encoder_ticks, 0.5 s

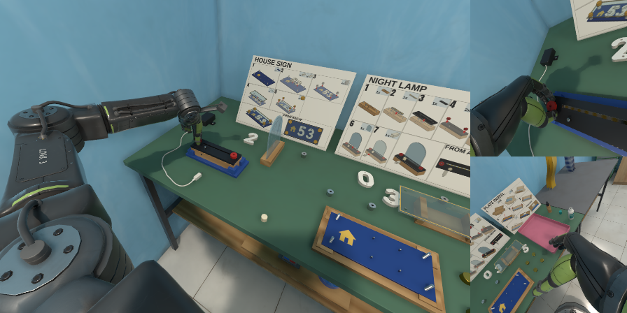R joints 77 115 -36 138 -82 76 -65, 323 -362 1107, 55 52 -65, 47 -84 -27, 96, tips 15 -12 123, 21 106 124, 4 106 125, -13 107 122, -28 104 102. L joints 87 80 -94 93 54 -68 71, 480 550 848, -1 1 -100, -66 -75 0, 16, tips 16 -28 124, 24 -60 125, 5 -59 125, -10 -40 59, -21 -40 54. Torso joints 329. Base. Head 39 41. Camera 85 54 1306, 59 47 -66, 63 -78 0
2928,3352,1636,3618,1112,2908,1307,96,15,-12,123,21,106,124,4,106,125,-13,107,122,-28,104,102,3038,2957,974,3109,2661,1272,2853,16,16,-28,124,24,-60,125,5,-59,125,-10,-40,59,-21,-40,54,329,0,0,2048,2490,2518

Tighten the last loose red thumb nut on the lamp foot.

2929,3353,1636,3619,1112,2908,1308,96,15,-12,123,21,106,124,4,106,125,-13,107,122,-28,104,102,3004,3022,1010,3010,3055,1531,2071,1,15,-41,121,23,-52,123,6,-53,122,-10,-41,57,-21,-41,52,329,0,0,2048,2489,2518
